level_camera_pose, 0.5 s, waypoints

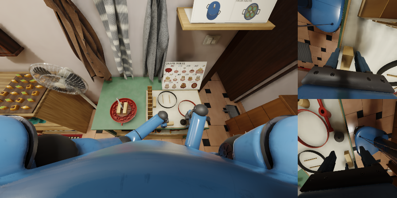R 300 759 225, 0 100 0, -6 0 -100, 74. L 130 894 242, 14 99 1, -8 0 100, 48. Base. Head 0 61. Camera 936, 0 87 49, 100 0 0
R575690306500600500494500400074 L533724310514599501492500600048 B500500500 E500500

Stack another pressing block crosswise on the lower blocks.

L533724310514599501492500600017
